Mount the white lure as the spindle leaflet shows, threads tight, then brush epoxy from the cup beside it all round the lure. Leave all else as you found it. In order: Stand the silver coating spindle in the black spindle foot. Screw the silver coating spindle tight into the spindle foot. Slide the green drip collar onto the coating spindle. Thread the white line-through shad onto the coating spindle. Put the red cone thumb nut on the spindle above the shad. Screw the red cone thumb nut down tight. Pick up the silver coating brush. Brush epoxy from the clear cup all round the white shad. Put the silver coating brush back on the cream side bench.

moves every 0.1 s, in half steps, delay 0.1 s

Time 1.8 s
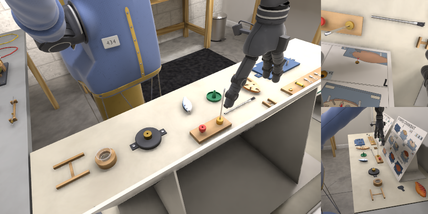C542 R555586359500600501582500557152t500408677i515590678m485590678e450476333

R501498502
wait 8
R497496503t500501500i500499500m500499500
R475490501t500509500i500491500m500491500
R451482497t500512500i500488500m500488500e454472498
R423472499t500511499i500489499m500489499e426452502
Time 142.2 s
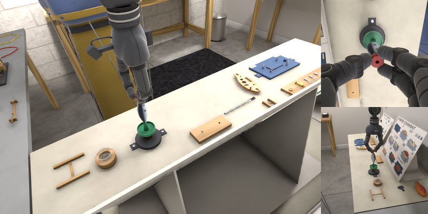C542 R479575348497600506465493593007t500485676i515513677m485516677e385444322

R500498508500596500500e466530491
R500496508499596498500e469524494
R501498510499596498500e471528494
R503498510501594498500e474526495
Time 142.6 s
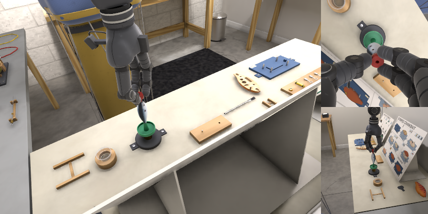C542 R478575348501600506526494596007t500485676i515513677m485516677e379450320

R503498510502594499500
R503498510500592500500
R505498509499594498500e489522497
R505498509499592498500e489516497
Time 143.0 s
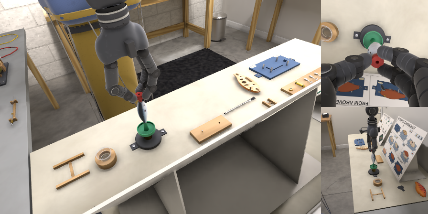C542 R477575349505600504582494556007t500485676i515513677m485516677e375455319

R505498509499592498500e495518497
R506498507499592498500e501520498
R506498507500594500500e508514498
R506498507500594500500e512510499
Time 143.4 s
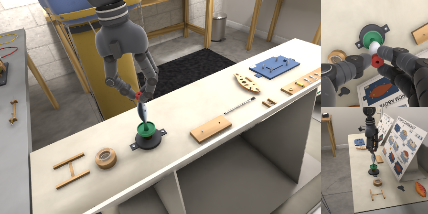C542 R477575349507600499599493492007t500485676i515513677m485516677e375457319

R506496507498582499500e515482502
R505496505498568499500e520472505
R505498503499544498500
R505496503500518500500
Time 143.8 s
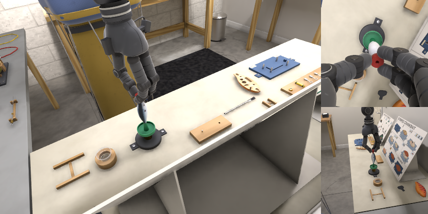C542 R478575350504600495571493430007t500485676i515513677m485516677e379455319

R502496501500504500500
hold
Rt500519491i500489496m500487495
Rt500509496i500495498m500494498
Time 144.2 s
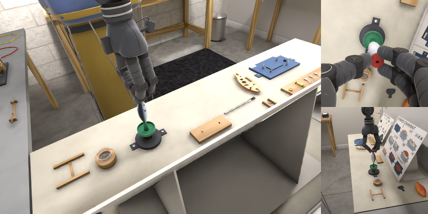C542 R478575350504600495564494424007t500485676i515513677m485516677e379455319

R502498501498494499500t500499500i500501500m500501500
R502498501498488499500t500498500i500502500m500502500e496496501
R502498501500480500500t500498500i500503500m500503500
R502498501500462500500t500497500i500504500m500504500
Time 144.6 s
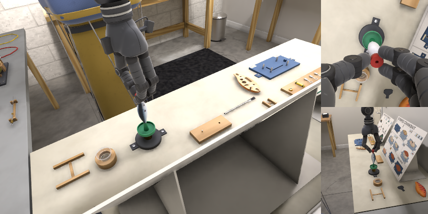C542 R478575350505600494567493426011t500483677i515515677m485517677e379454319

R501498502500438500500t500493500i500506500m500506500
R498496501500422500500t500493500i500505501m500504501e484492502
R498496501500412500500t500495500i500504501m500502501
R500496500500408500500t500499500e486492502
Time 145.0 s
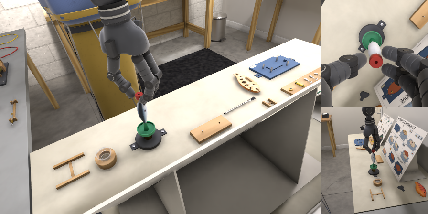C542 R478575349507600498594493467024t500475677i515521678m485523678e377453319

R500498500501406502500i500502500
R502498499500406500500e497488503
R502498501500406500500
R502496501500408500500e507484504
